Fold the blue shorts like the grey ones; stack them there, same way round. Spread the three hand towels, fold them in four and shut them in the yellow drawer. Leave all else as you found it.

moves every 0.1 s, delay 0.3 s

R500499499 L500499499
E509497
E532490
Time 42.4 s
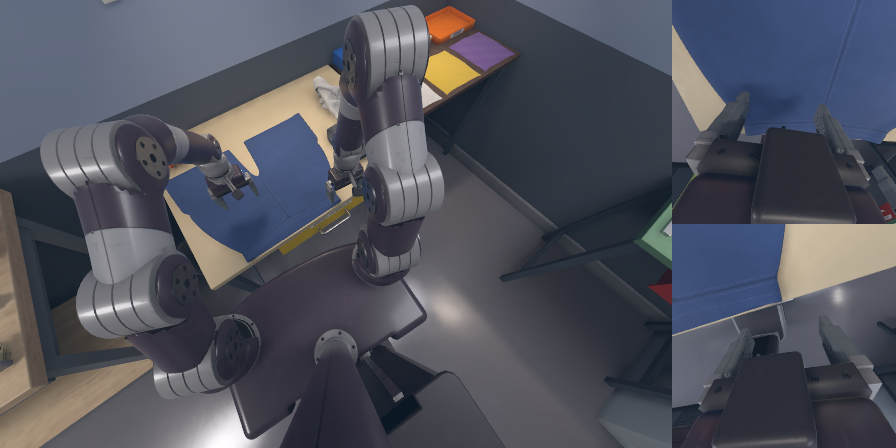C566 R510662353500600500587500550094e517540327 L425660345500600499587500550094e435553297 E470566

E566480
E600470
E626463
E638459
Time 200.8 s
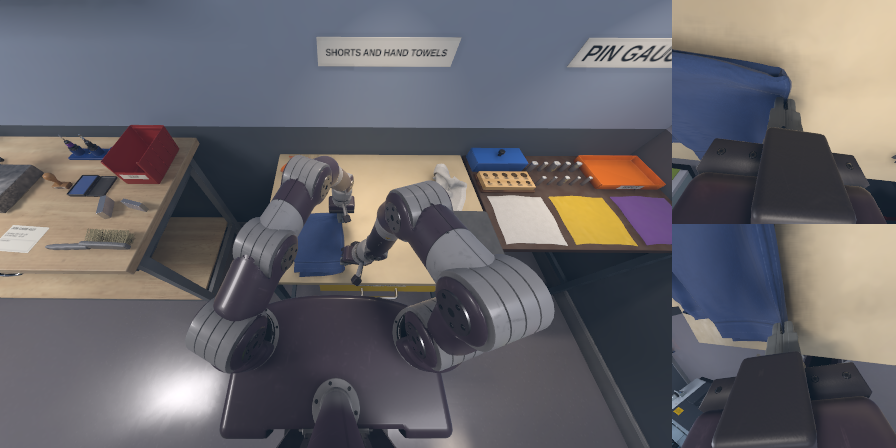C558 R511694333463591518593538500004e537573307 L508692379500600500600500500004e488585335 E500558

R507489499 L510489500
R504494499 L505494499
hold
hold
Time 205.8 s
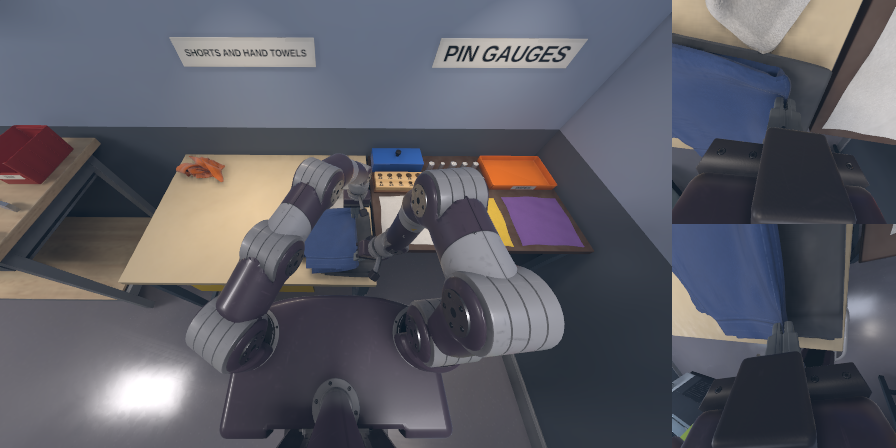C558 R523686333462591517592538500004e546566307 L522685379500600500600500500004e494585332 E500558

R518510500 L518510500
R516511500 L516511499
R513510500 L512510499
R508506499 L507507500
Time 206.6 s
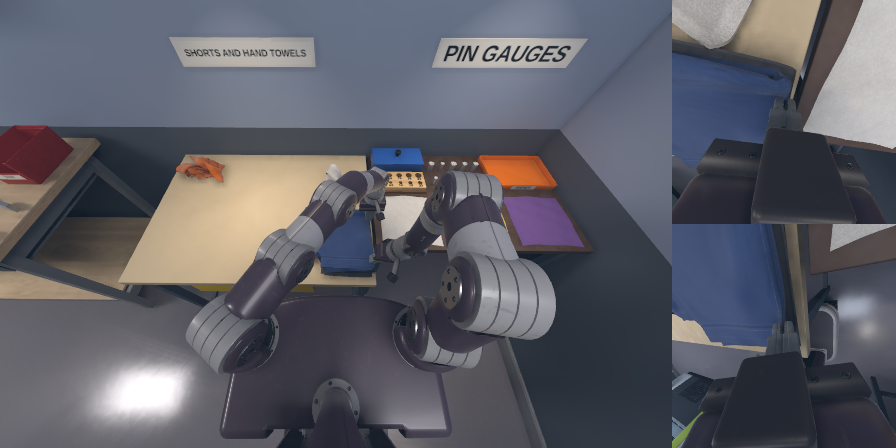C558 R537693334462591517592538500004e556572311 L536692380499600500600501500004e501600330 E500558

hold
hold
R500499499500500500536 L499498499500500500536
R500497499500500500540 L500497500500500500540
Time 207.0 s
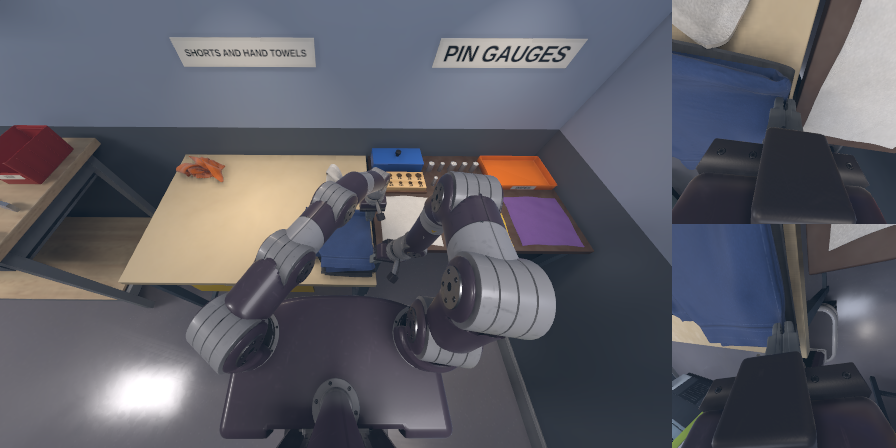C558 R537693334463591517593538500004e556572311 L537692380500600500600500500005e501601330 E500558

R500496500500500500523 L500496500
R499495500 L499495499
hold
hold
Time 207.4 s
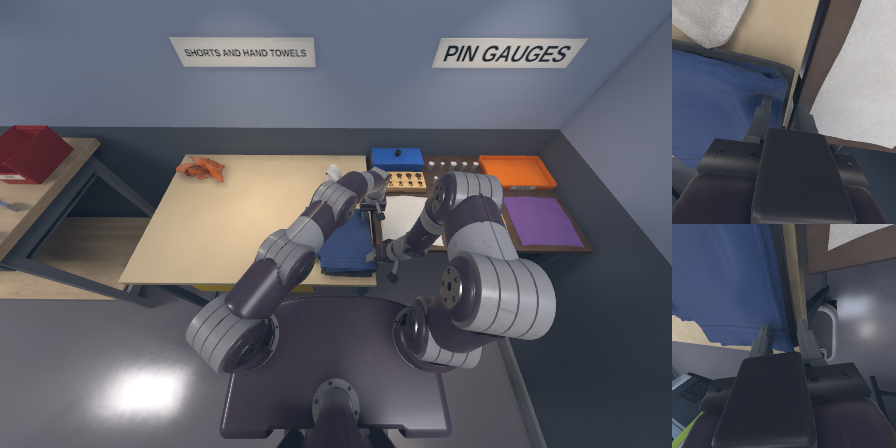C558 R537693334463591517593538500044e557572311 L537691380500600500600500500044e501600330 E500558

R499499499
hold
R500497499 L499497499
R504489499 L499487499502500498500
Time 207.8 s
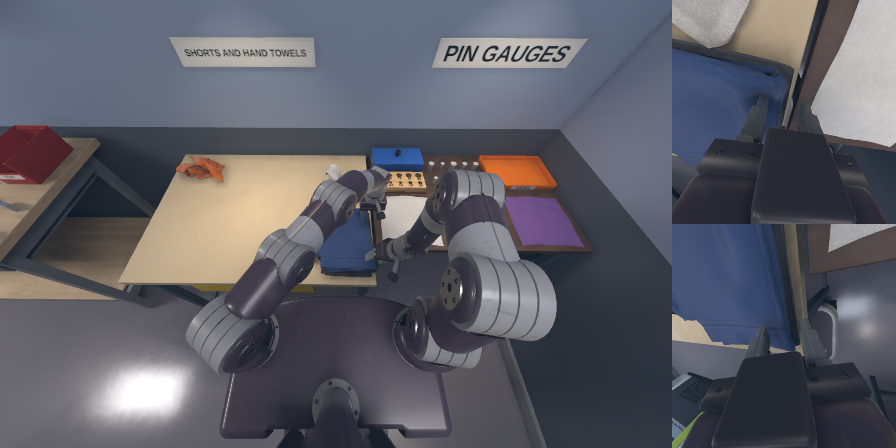C558 R537692334463591517593538500045e556571311 L536691380500600500600500500045e501600330 E500558

R508479499501500499500 L497475499504500496500
R513471500500500498500 L493467499505500495500
R516469501499500497500 L488465498505500496503
R518473505498499495500 L479470498
R518479508498499493503 L469476498501500501500
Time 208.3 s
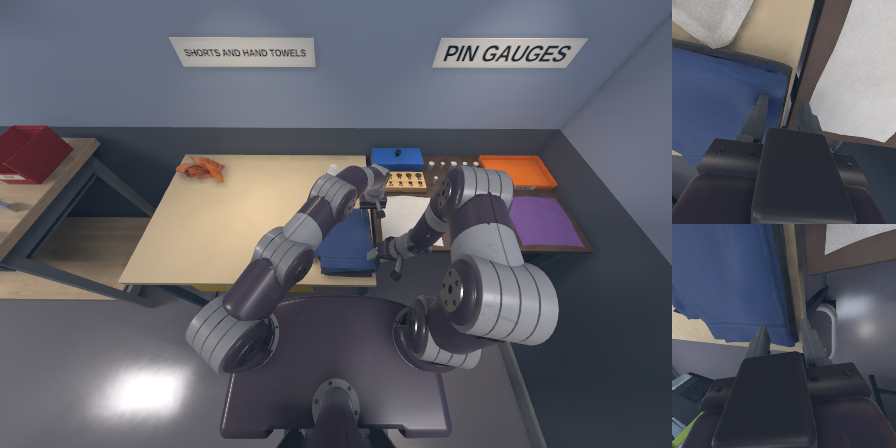C558 R539687334463591517593537500045e557567309 L536686380503600503600497500045e500592329 E500558

R517483510497499492500 L459481498500500503500
R516484510497499492500 L452483497500500503500
R516486511497500492500 L447486497500500503500
R515488511497500492500 L444488497500500503500
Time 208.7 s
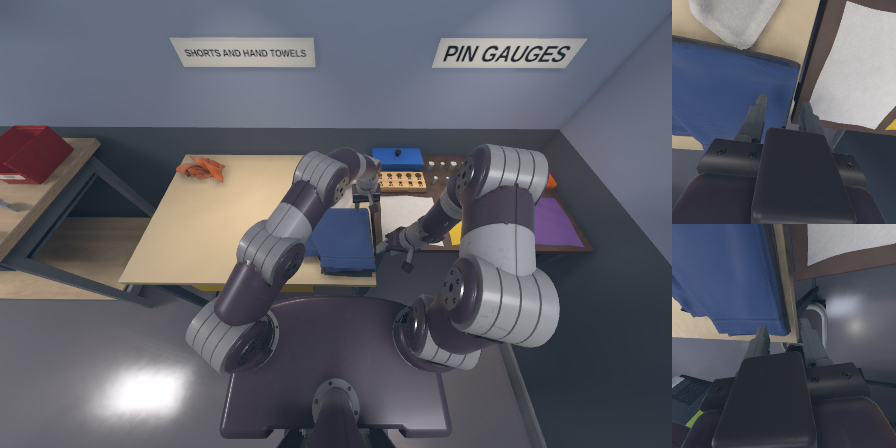C558 R546676336469594516595531500048e560555308 L528674380506600508600494500048e494576328 E500558

R514490509497499492500 L444490497500499503503
R513491508498499492503 L445492497500499503500
R512492507498499493500 L449494497500500502500
R510493505498500495500 L451496497
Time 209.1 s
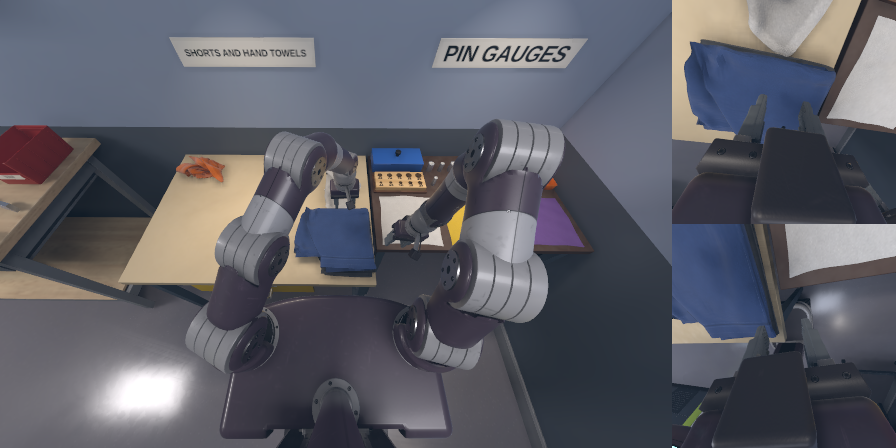C558 R554670341479597511598521500048e560549312 L508668379503600508600497500048e484565326 E500558

R510494504498500496500 L452497497500500501500
R510494504498500496500 L452497497
R509494504498500496500 L453497496
R509494504498500496500 L452497496
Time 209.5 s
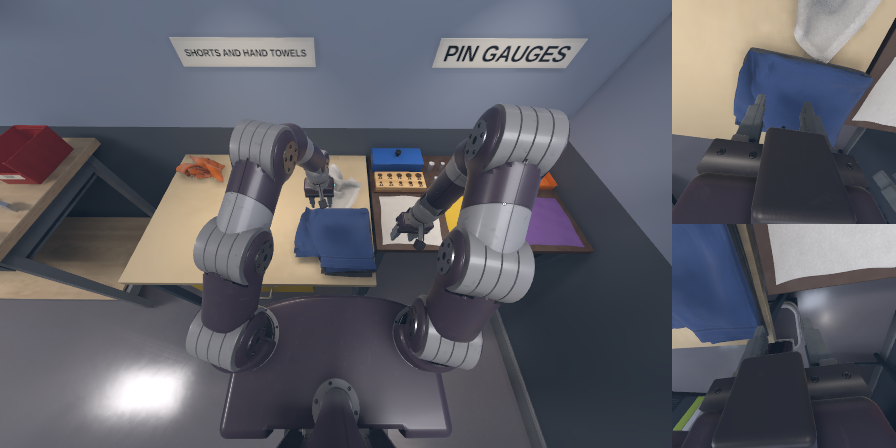C558 R559667344488599508599512501051e560546314 L487665378501600509600499500051e472558325 E500558

R509494504498500496500 L451497497
R508495503497500496500 L451498497
R507496502498500496500 L451498497
R506497502498500497500 L453499497
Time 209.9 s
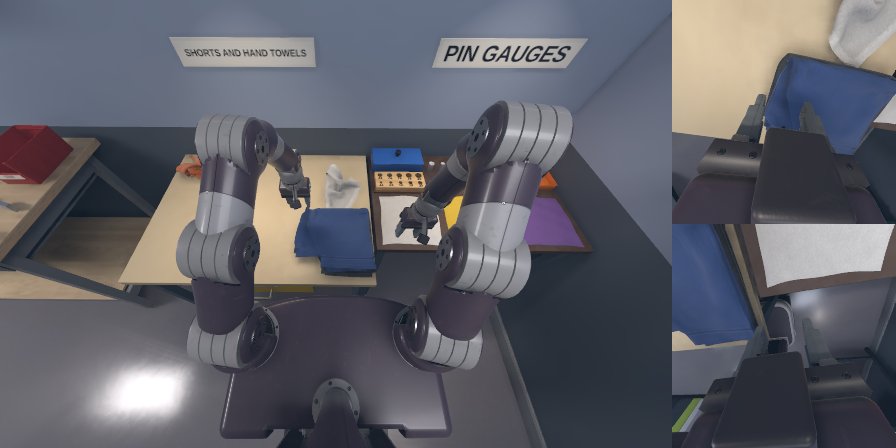C558 R563665347493600505600507500051e560545314 L467664377501600509600499500051e461555325 E500558

R505498501498500497500 L460499497
R503499500 L470499498
R502499499500500498500 L483499498
R501499499 L494500499500500501500
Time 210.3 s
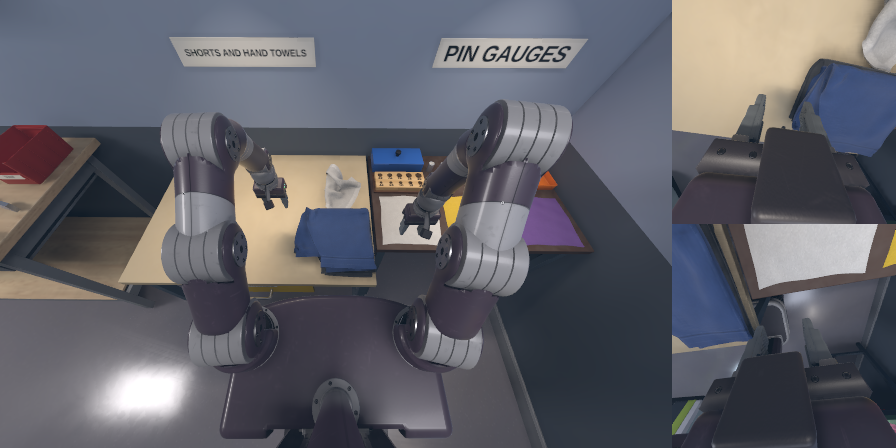C558 R566663348498600502600502500051e560545314 L448663376501600509600499500051e451554324 E500558

R500499499500500500500
L501499499
hold
L500499499 E499499
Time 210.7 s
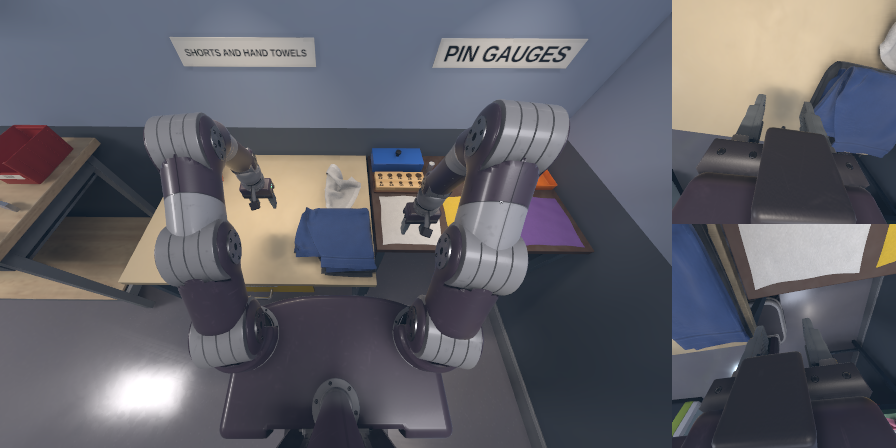C558 R567663348501600500600499500051e560545314 L440663375501600509600499500051e446554324 E500558

E487496
E463490
E431482
E399473
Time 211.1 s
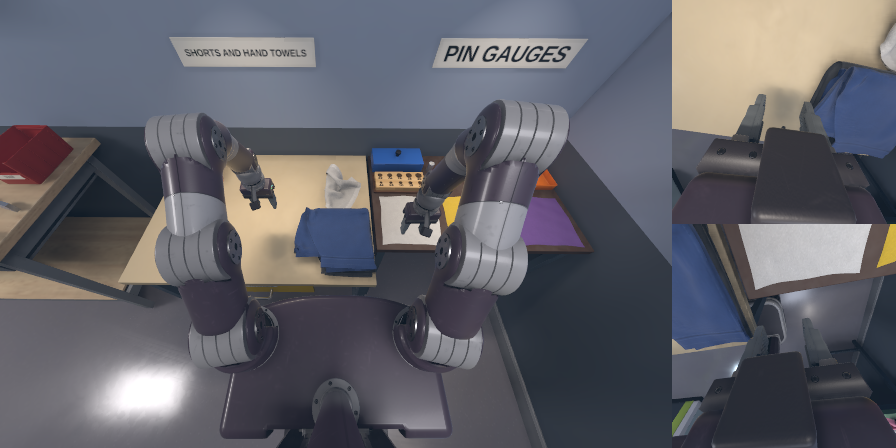C558 R567663348500600500600500500051e560545314 L440663375500600509600500500051e446554324 E500558

E371465
E351460
E340457
E337457
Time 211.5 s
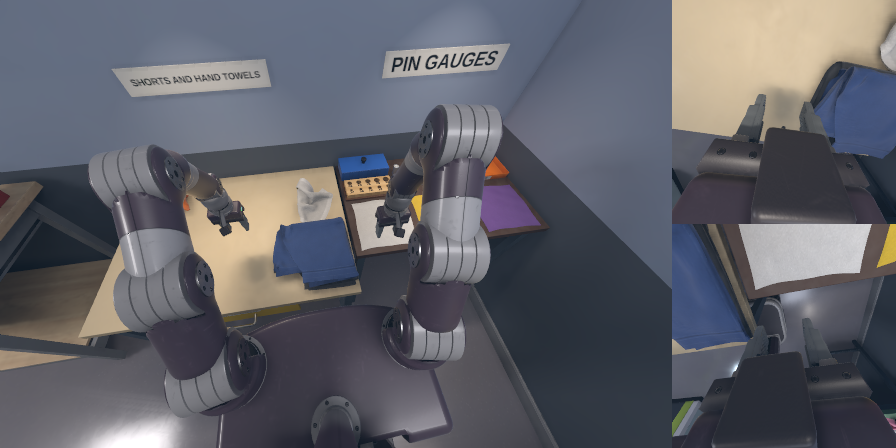C554 R540664359500600500597500523051e540546324 L410664356498600509597500523051e428555308 E487554

E344458
E360463
E384469
R501500500 E415477
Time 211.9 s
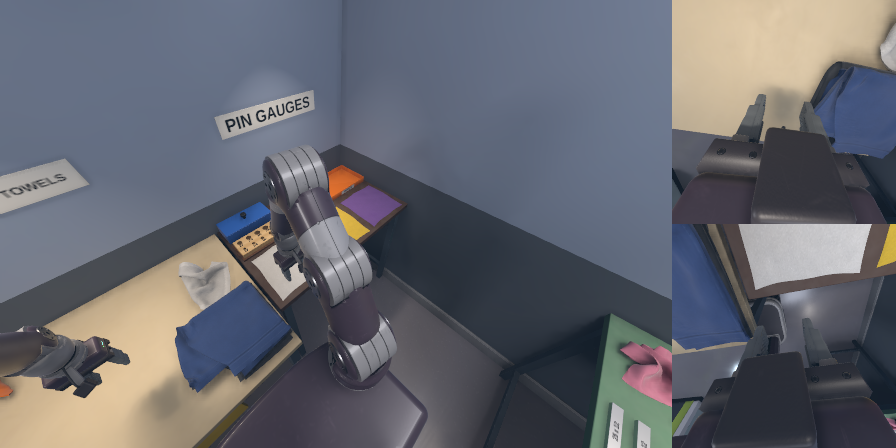C544 R457667354500600500564500577051e479549326 L355667273494600506564500577051e399558245 E450544

E450486
hold
hold
hold
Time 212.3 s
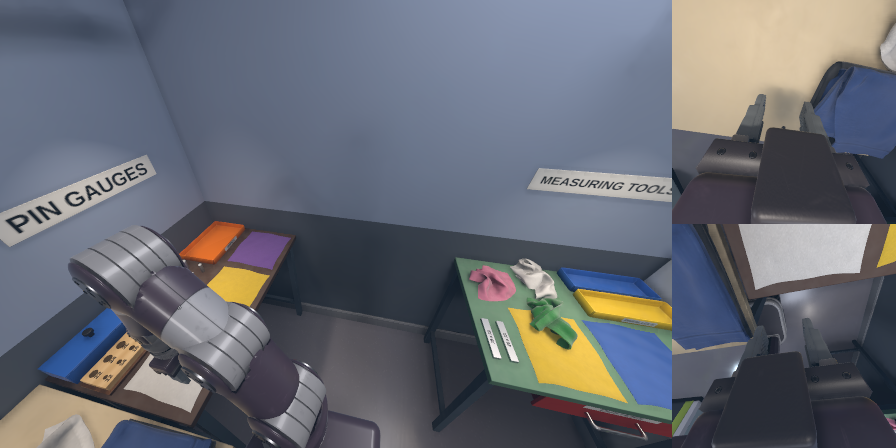C536 R402670312500600500516500599051e434552299 L355670190491600502516500599051e407561188 E419536

hold
hold
hold
hold
E509500
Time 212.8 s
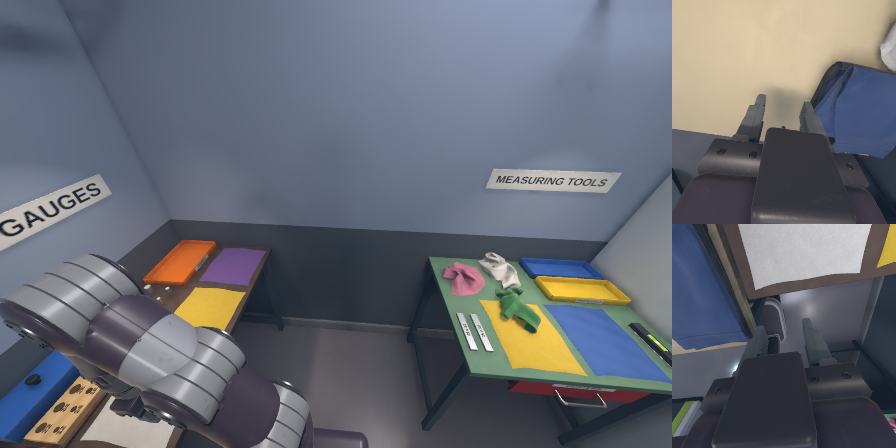C535 R395670303500600500507500600051e428552293 L358670178491600501507500600051e410562180 E414535

E524500
E546500
E570500
E593500
E614500
E634500
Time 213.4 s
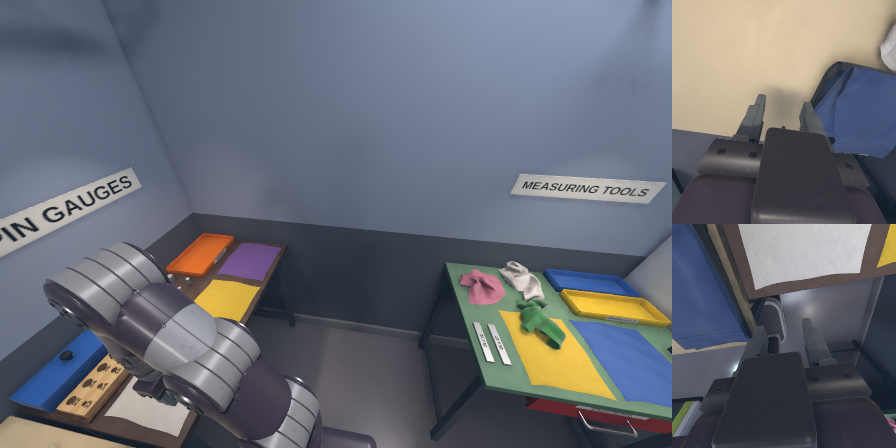C535 R404670315500600500518500598051e436552301 L353670194491600502518500598051e406562191 E421535

E651500
E665500
E676500
E683500
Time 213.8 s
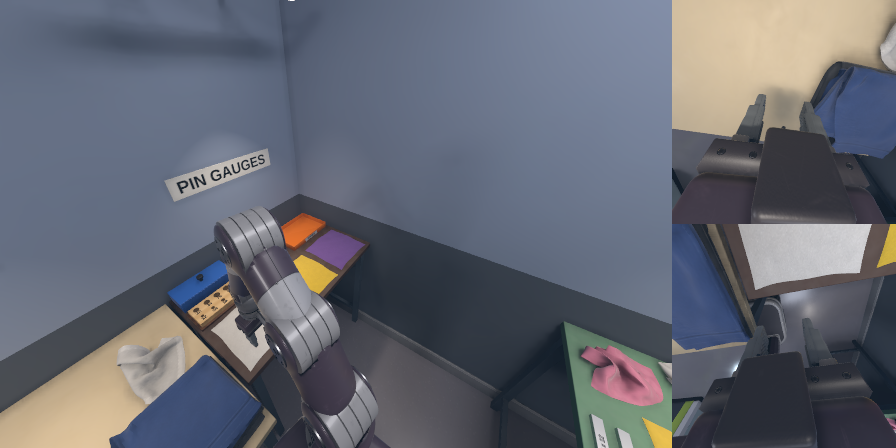C535 R455670351500600500562500578051e477552324 L354670268493600506562500578051e399562240 E448535

E688500
E689500
E687500
E681500
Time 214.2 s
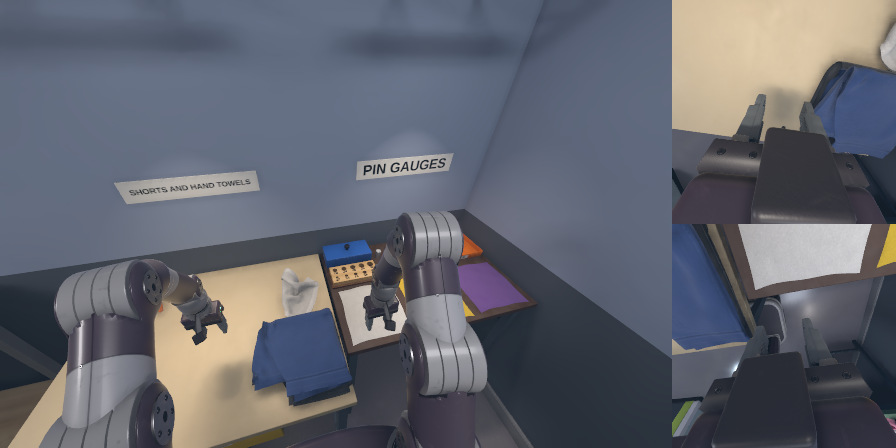C535 R550670351500600500599500515051e547552316 L419670358499600509599500515051e434562308 E491535

E673500
E660500
E644500
E626500
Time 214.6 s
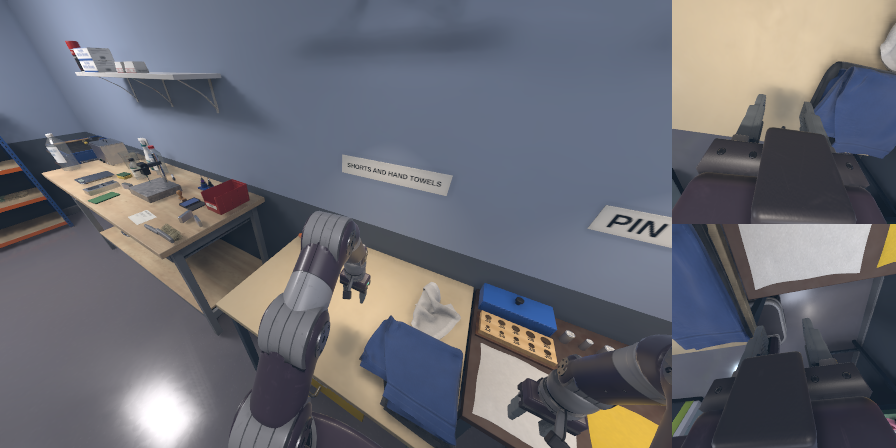C535 R621670282500600500581500441051e595552259 L534670379506600507581500441051e509562334 E536535

E605500
E583500
E558500
E534500
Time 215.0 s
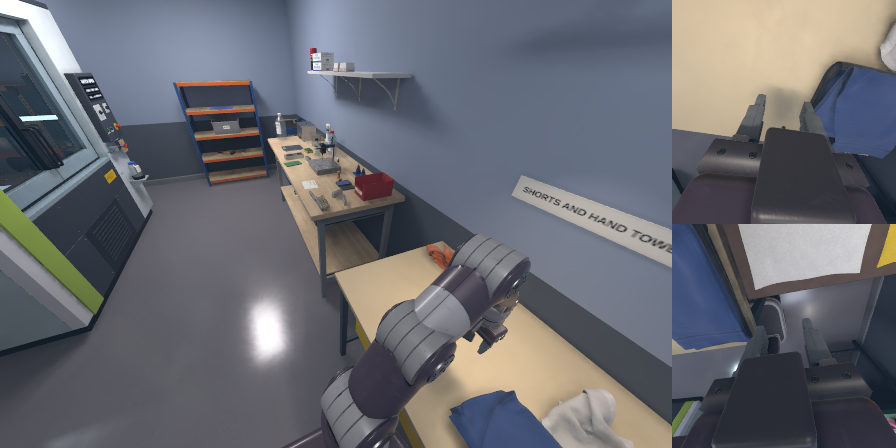C535 R630670204500600500532500405051e595552200 L614670334508600502532500405051e567562311 E571535

hold
R499499500
hold
hold
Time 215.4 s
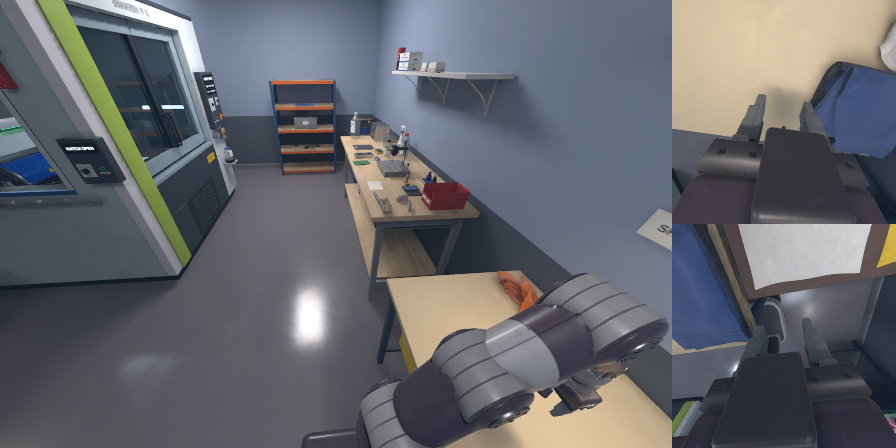C535 R620671174500600500508500400051e585552178 L636670303509600500508500400051e585562292 E585535

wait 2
E498501
E486504
E462510
E431518
E400527
E372535
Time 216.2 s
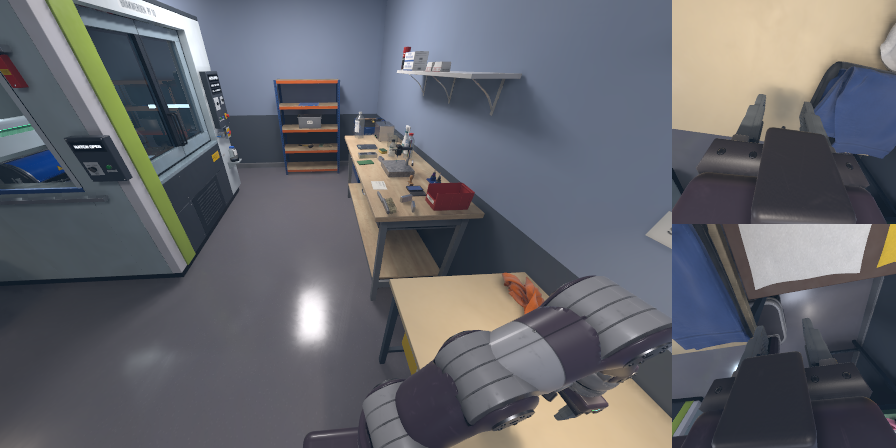C535 R620670174500600500508500400051e585552179 L636670303509600500508500400051e585561293 E585535

E351540
E339543
E337543
E344542
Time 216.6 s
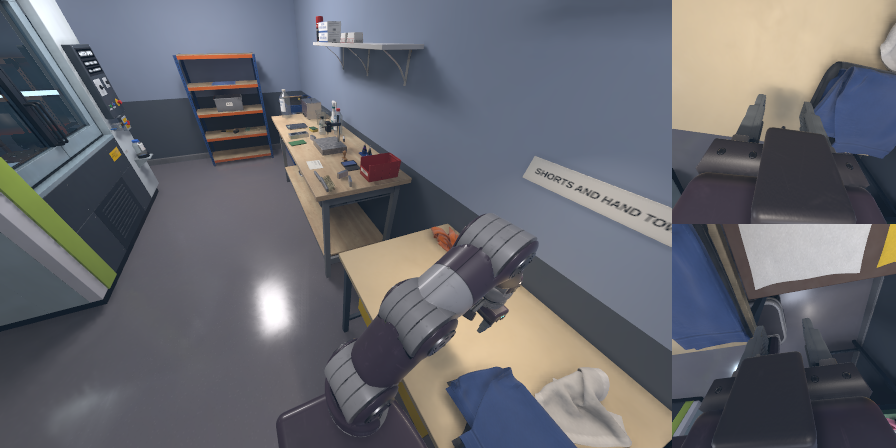C540 R632668219500600500542500409051e598550212 L602668347508600503542500409051e558560319 E565541

E360538
E385531
E416523
E449513
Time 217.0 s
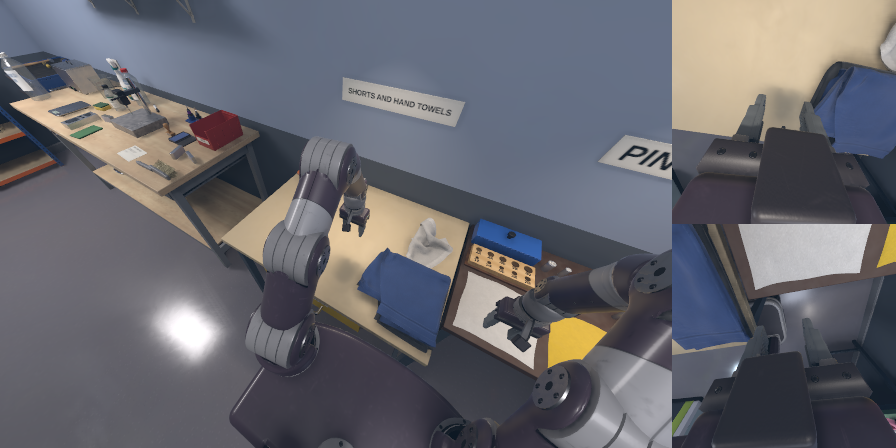C551 R610665306500600500590500456051e589547279 L507665387504600508590500456051e490556337 E526551

hold
hold
hold
hold
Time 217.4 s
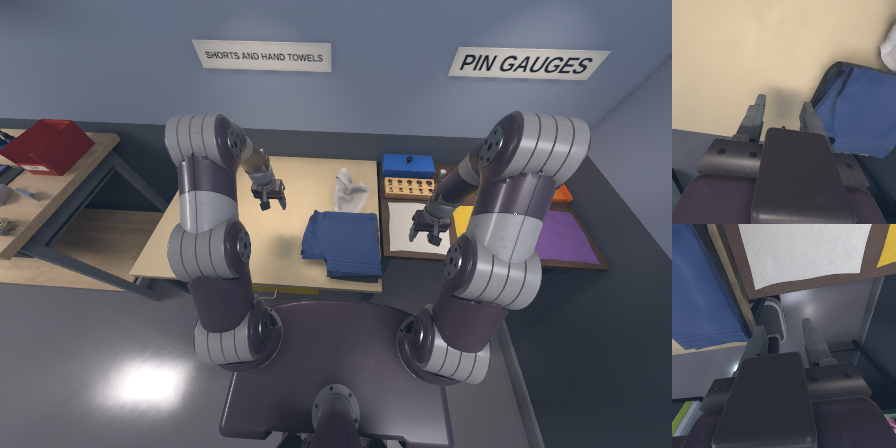C557 R571664346500600500600500497051e563545312 L445664377501600509600500497051e449555325 E502558

hold
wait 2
B504506500
B510517500
B517529500
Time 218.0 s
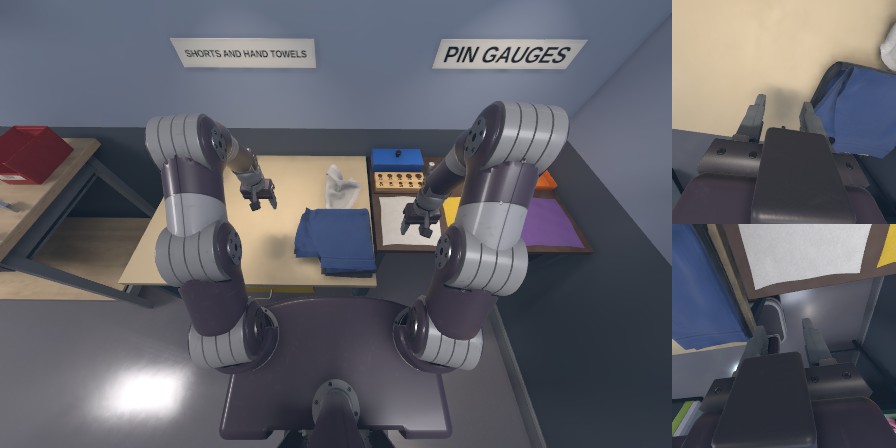C558 R567663348500600500600500500051e560545314 L440663375500600509600500500051e446555324 E500558

B524540501
B529548501
B532553501
B532553501
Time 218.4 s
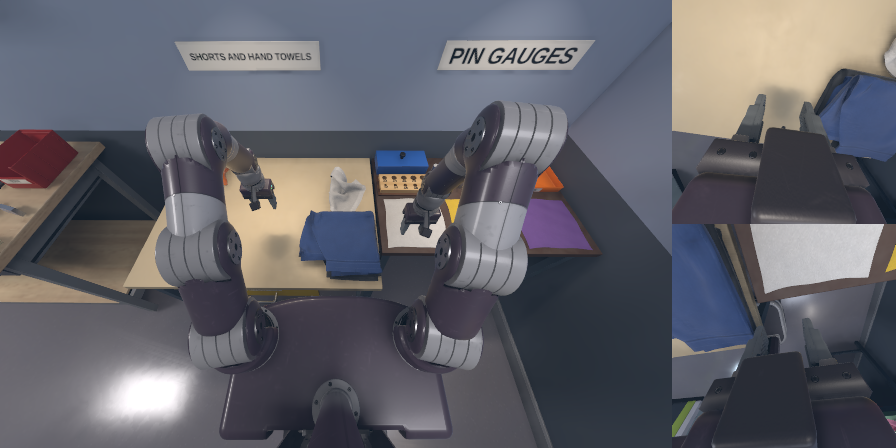C558 R566663349500600500600500500051e560545314 L439663376500600509600500500051e446555324 E500558

B531552501
B534553514
B531544508
B521532500
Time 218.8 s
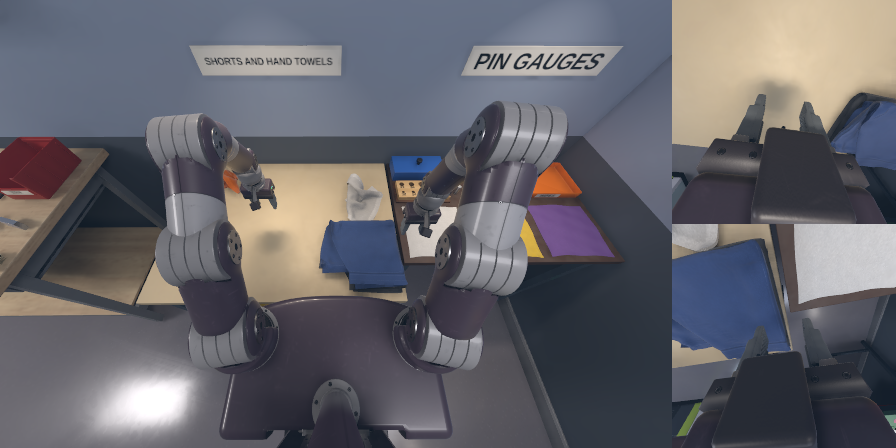C558 R568663349501600500600499500051e564546315 L441664376501600509600499500051e450555324 E500558

B511519498
hold
hold
hold
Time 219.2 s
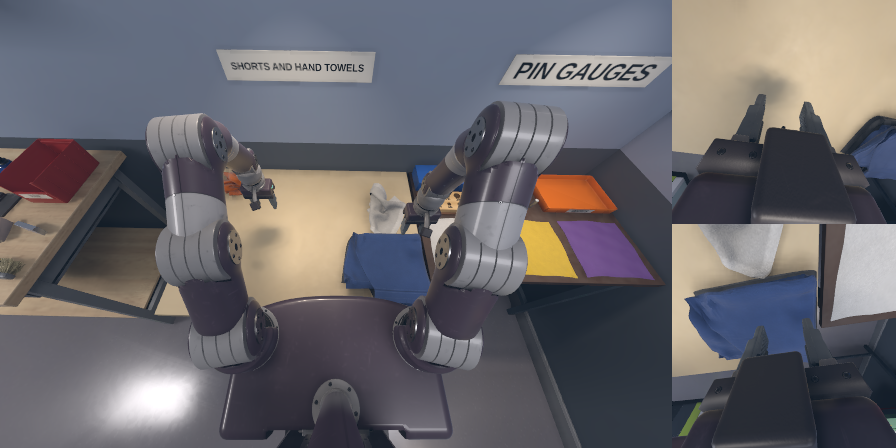C558 R569664347501600499600499500051e563545310 L441665374501600508600499500051e450555319 E500558

hold
hold
hold
hold
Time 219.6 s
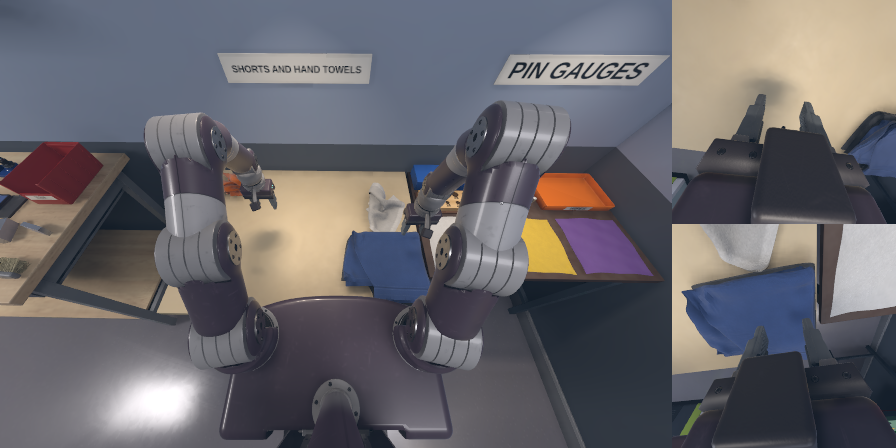C557 R567663349500600501600500500051e559545316 L439663376500600509600500500051e445554325 E500558

hold
hold
hold
R500500502
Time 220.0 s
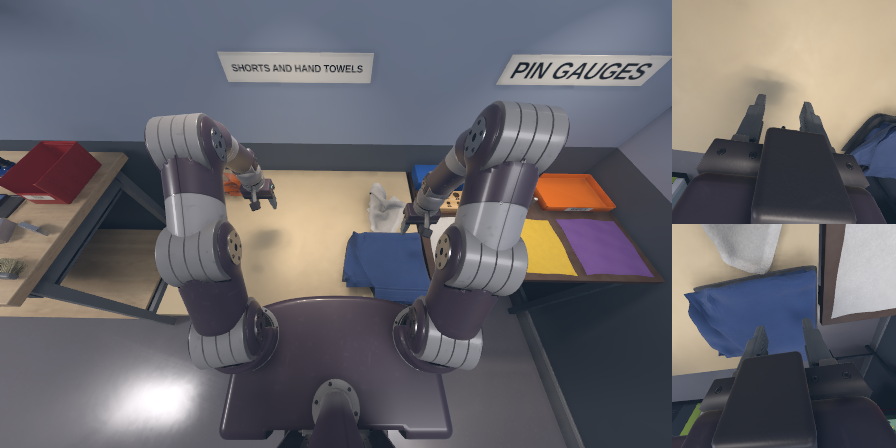C558 R568663348500600500600500500051e560545314 L440663375500600509600499500051e447554324 E500558

R500499510501500500500
R501499521503500500500
R502500533505500500500
R503501542506500500500
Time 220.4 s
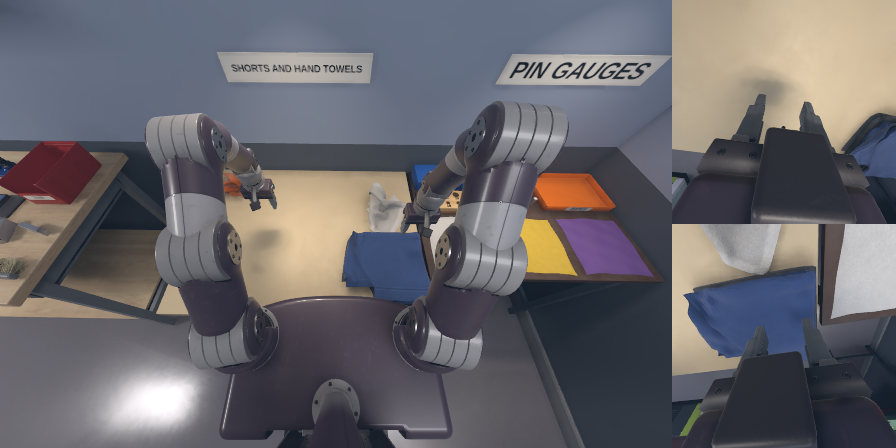C558 R568664349500600500600500500051e560545315 L440663375500600509600500500051e446555324 E500558

R503501545506500500500
R502502545506500500500
R502502545507500500500
R502503543507500500497
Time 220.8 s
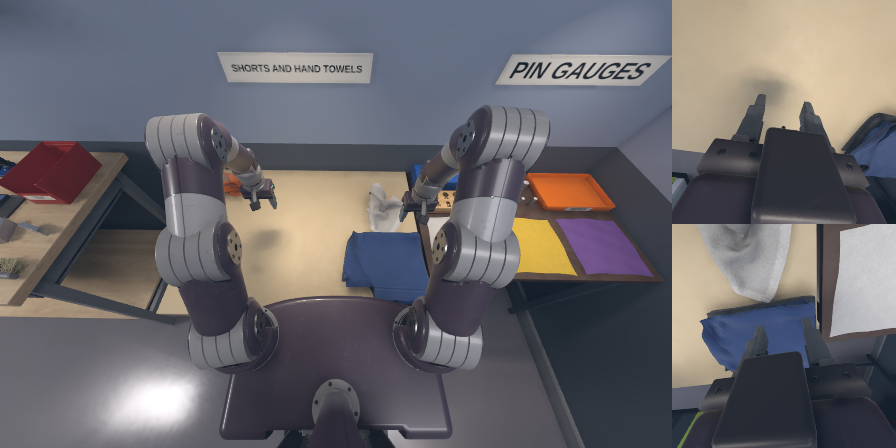C558 R569664364500600507600500500051e560549319 L440663376500600509600500500051e446554324 E500558

R502504541507500500500
R502506542507500500500
R502511541508500500500
R502517540509500500500
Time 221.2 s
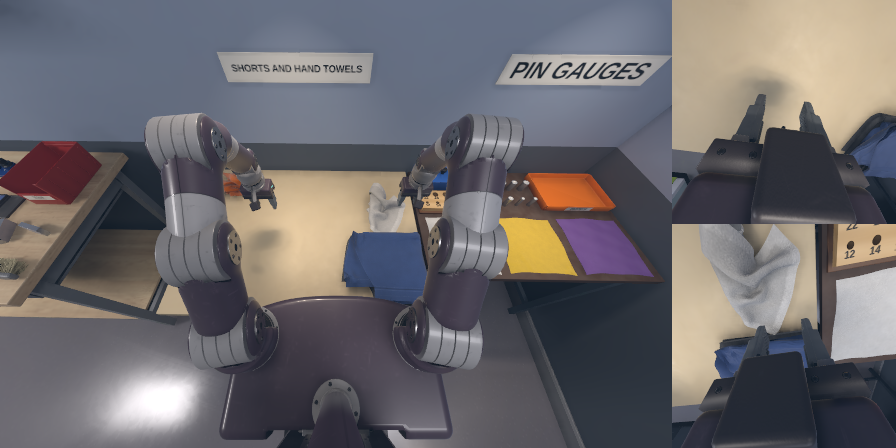C558 R570666383500599515600500500048e561557326 L440663375500600509600500500051e446554324 E500558

R502522538509500500500
R502525536509500500497
R501523530508500500500
R501518522506500500500
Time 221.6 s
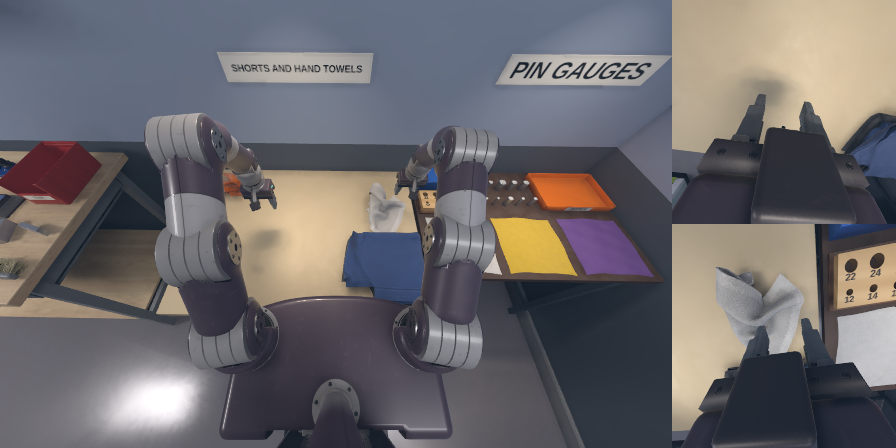C558 R571672400500597525600500500048e561567334 L440663375500600509600500500051e446554323 E500558

R500510512504500500500
hold
hold
hold
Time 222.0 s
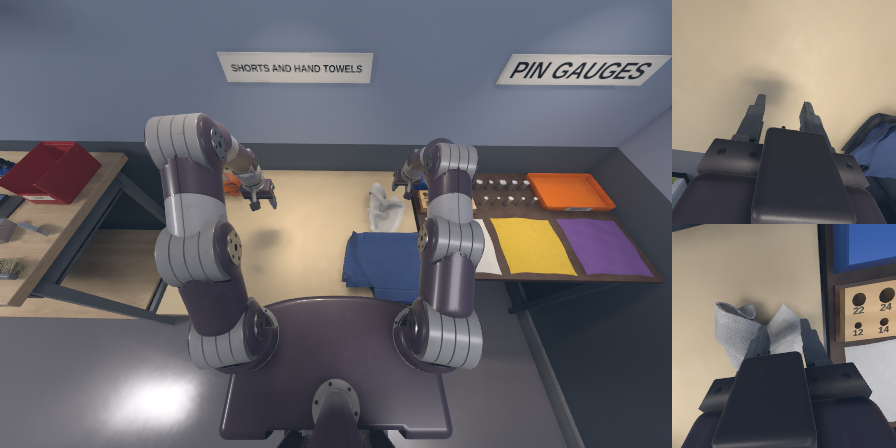C558 R571681411500594533600500500045e562580339 L440663375500600509600500500051e446554323 E500558

hold
hold
R501505501
R501511504
R500518505
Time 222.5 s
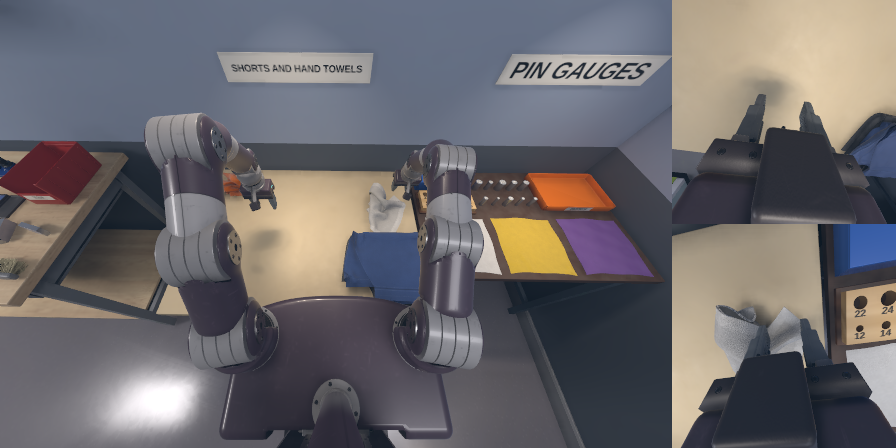C558 R571681412500594534600500500045e562582340 L440663375500600509600500500051e446554323 E500558

R500522505
R500525504
R500525503
R500521501
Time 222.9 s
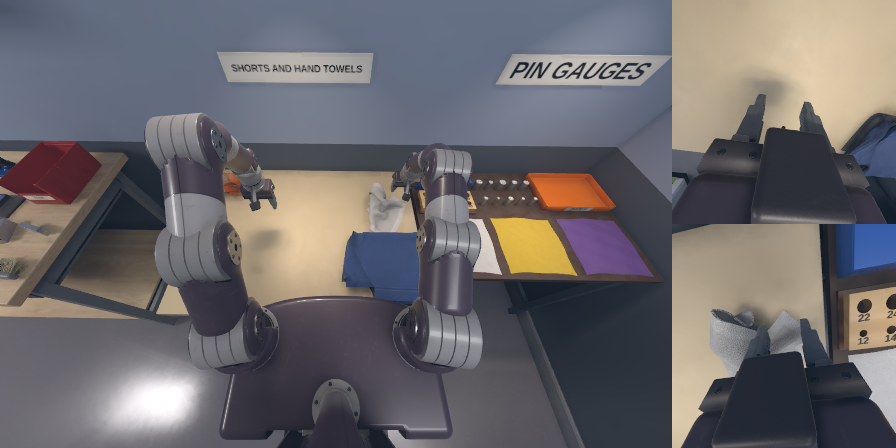C558 R571686414500594534600500500045e562586341 L440663375500600509600500500051e446554323 E500558

R500516499
R500507499
hold
hold
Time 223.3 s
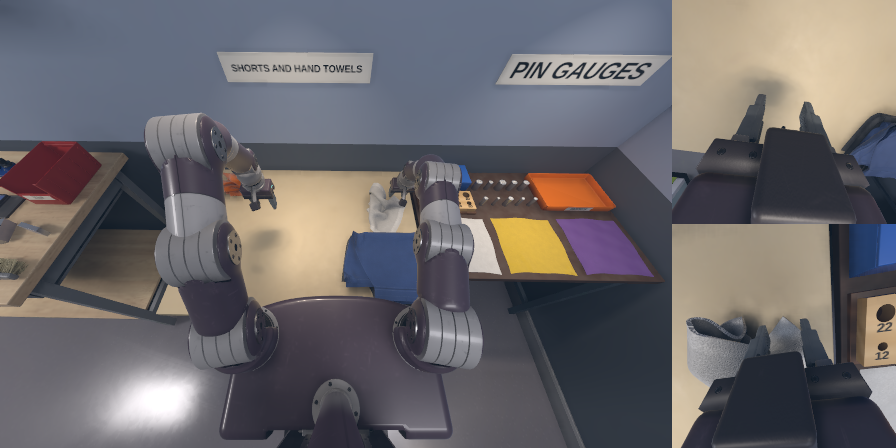C558 R571696415500594534600500500045e562597343 L440663375500600509600500500051e446554323 E500558

hold
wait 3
R500498498
hold
hold
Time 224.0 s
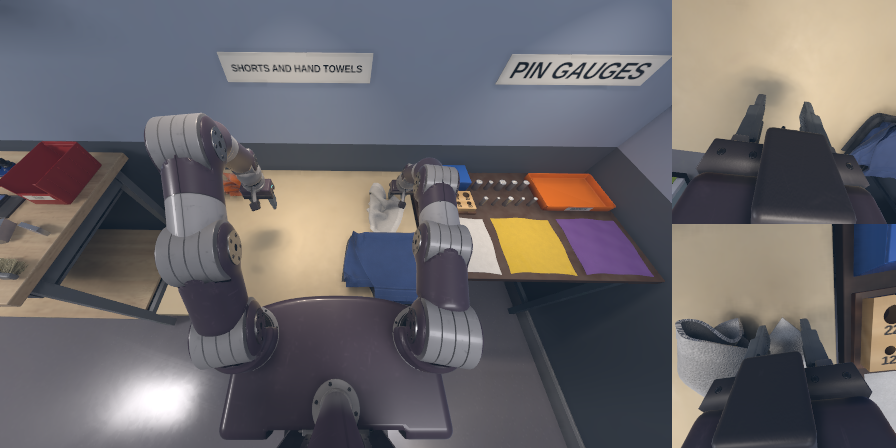C558 R571698415500594534600500500045e562599343 L440663375500600509600500500051e446554323 E500558

hold
R500500499
R500503499
R500505499
R500505499
R500505499
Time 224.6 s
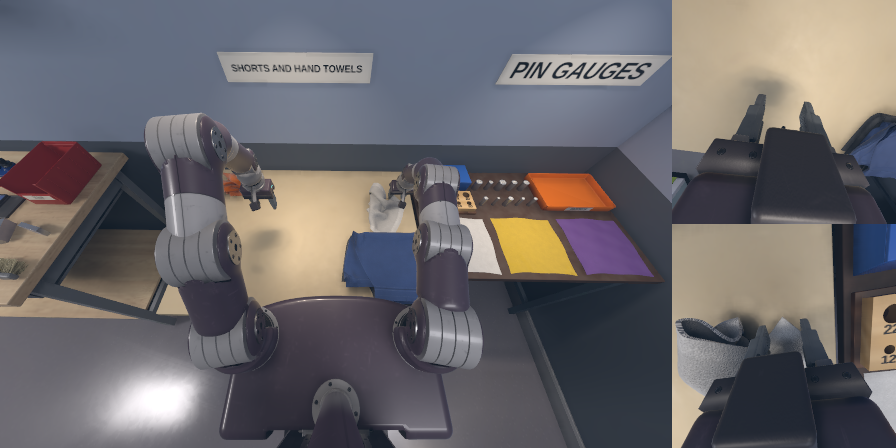C558 R571698415500594534600500500045e562598343 L440663375500600509600500500051e446554323 E500558

R500505499
R500504499
R500504499
R500504498
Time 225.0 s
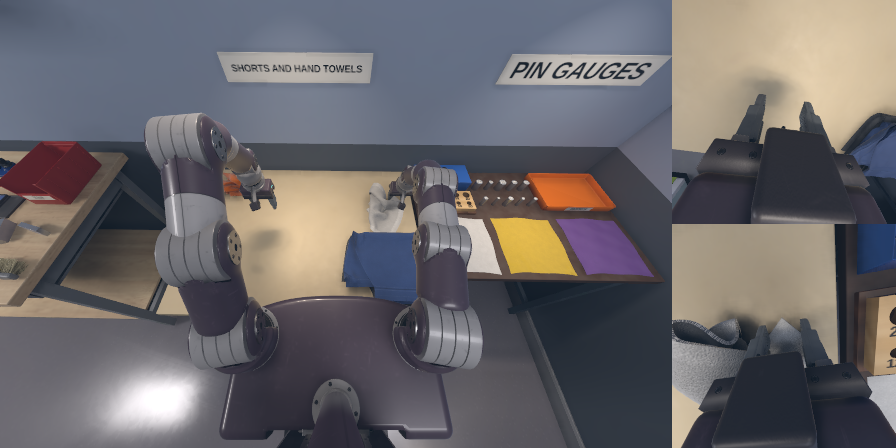C558 R572701415500594534600500500045e562601344 L440663375500600509600500500051e446554323 E500558

R500498499
hold
hold
R500500498
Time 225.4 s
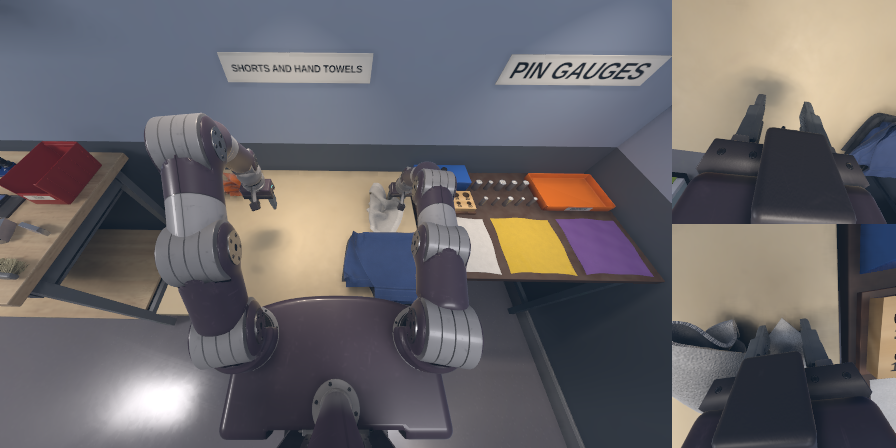C558 R572702416500594534600500500045e563602344 L440663375500600509600500500051e446554324 E500558

hold
hold
hold
hold
